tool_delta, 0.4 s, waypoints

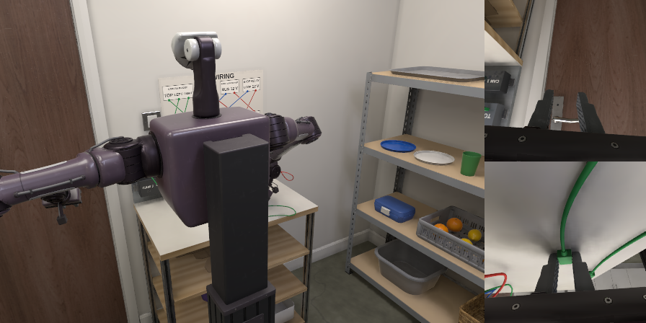R 19 777 1388, -52 74 -43, 64 0 -76, 17. L -632 582 1098, -22 65 73, -96 0 -29, 31. Base. Camera 792, -1 36 93, 100 2 0

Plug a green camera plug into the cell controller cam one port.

R493500495500501501483 L500500500 B500500500
